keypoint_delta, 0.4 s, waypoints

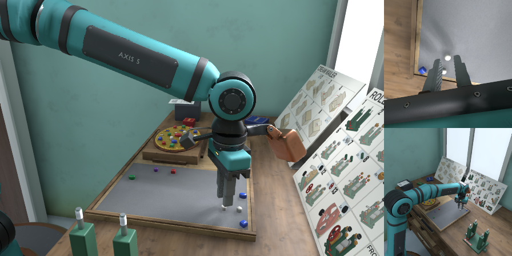R 77 339 489, 0 100 0, -29 0 96, 22. Camera 389, 1 35 94, 100 -1 0

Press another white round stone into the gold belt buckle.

R500516500500500499500500499
